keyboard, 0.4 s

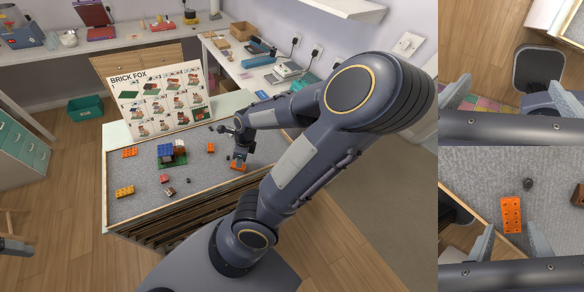R 86 584 383, -1 100 0, 30 0 95, 45. L -453 426 8, 0 100 0, 76 0 65, 110. Base. Head -40 52. Camera 660, 0 79 61, 100 0 0

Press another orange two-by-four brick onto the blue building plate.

R> a1 f14
